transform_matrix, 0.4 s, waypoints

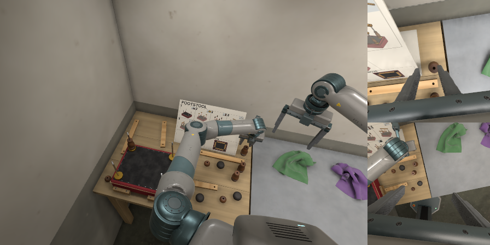R 603 31 516, 0 0 -100, 0 -100 0, 128. L 774 200 121, 23 10 -97, 37 -93 0, 48. Base. Camera -55 121 1176, 54 35 -76, 57 -82 3
right matrix: 1.000 -0.001 -0.002 0.603 -0.001 -1.000 -0.002 0.031 -0.002 0.002 -1.000 0.516; gripper: 0.128
left matrix: 0.901 0.369 0.230 0.774 0.356 -0.930 0.095 0.200 0.249 -0.004 -0.969 0.121; gripper: 0.048
base: 0.000 0.000 0.000

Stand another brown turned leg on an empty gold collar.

right matrix: 1.000 -0.001 -0.003 0.603 -0.001 -1.000 -0.001 0.031 -0.003 0.001 -1.000 0.516
left matrix: 0.898 0.367 0.241 0.783 0.355 -0.930 0.095 0.188 0.259 0.000 -0.966 0.103
